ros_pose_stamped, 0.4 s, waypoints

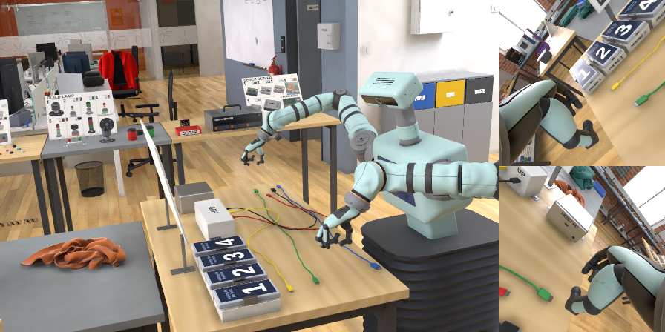R 454 -529 110, 0 1 -100, 99 -14 0, 16, tips 14 20 90, 14 59 92, 6 37 62. L 504 332 131, 0 0 -100, -100 1 0, 15, tips 14 -20 90, 14 -58 92, 5 -37 62. Base. Camera 1011 1407 696, -26 -93 -28, -96 28 -5
right_pose: {position: {x: 0.4539, y: -0.5294, z: 0.1102}, orientation: {x: -0.754, y: -0.657, z: -0.002, w: 0.002}}
right_gripper: {position: 0.0156}
right_thumb: {thumb_x: 0.0141, thumb_y: 0.0198, thumb_z: 0.0905}
right_index: {index_x: 0.0139, index_y: 0.0595, index_z: 0.0919}
right_middle: {middle_x: 0.0057, middle_y: 0.0366, middle_z: 0.0619}
left_pose: {position: {x: 0.5036, y: 0.3319, z: 0.1313}, orientation: {x: -0.705, y: 0.710, z: 0.001, w: 0.001}}
left_gripper: {position: 0.0145}
left_thumb: {thumb_x: 0.0143, thumb_y: -0.0203, thumb_z: 0.0904}
left_index: {index_x: 0.0140, index_y: -0.0583, index_z: 0.0918}
left_middle: {middle_x: 0.0053, middle_y: -0.0365, middle_z: 0.0622}
base: {forward: 0.0000, left: 0.0000, turn_left: 0.000}

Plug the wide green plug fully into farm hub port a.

right_pose: {position: {x: 0.4548, y: -0.5321, z: 0.0436}, orientation: {x: -0.754, y: -0.657, z: -0.002, w: 0.002}}
right_gripper: {position: 0.0164}
right_thumb: {thumb_x: 0.0142, thumb_y: 0.0198, thumb_z: 0.0904}
right_index: {index_x: 0.0137, index_y: 0.0595, index_z: 0.0918}
right_middle: {middle_x: 0.0056, middle_y: 0.0368, middle_z: 0.0613}
left_pose: {position: {x: 0.5035, y: 0.3320, z: 0.1313}, orientation: {x: -0.705, y: 0.710, z: 0.000, w: 0.001}}
left_gripper: {position: 0.0147}
left_thumb: {thumb_x: 0.0144, thumb_y: -0.0207, thumb_z: 0.0913}
left_index: {index_x: 0.0139, index_y: -0.0584, index_z: 0.0917}
left_middle: {middle_x: 0.0053, middle_y: -0.0365, middle_z: 0.0623}
base: {forward: 0.0000, left: 0.0001, turn_left: 0.000}
